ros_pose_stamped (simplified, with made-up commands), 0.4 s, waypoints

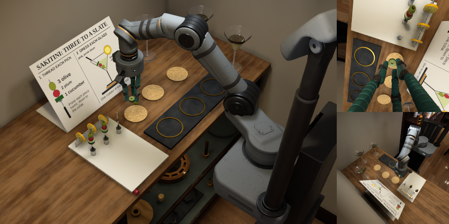R 604 55 148, -1 0 -100, 50 87 -1, 28. Camera -268 945 1369, 42 -54 -73, -78 -62 1
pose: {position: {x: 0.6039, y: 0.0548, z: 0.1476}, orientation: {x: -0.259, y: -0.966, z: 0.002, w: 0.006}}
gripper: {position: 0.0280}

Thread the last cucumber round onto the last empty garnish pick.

pose: {position: {x: 0.6232, y: 0.1312, z: 0.1801}, orientation: {x: -0.258, y: -0.966, z: 0.002, w: 0.004}}
gripper: {position: 0.0239}
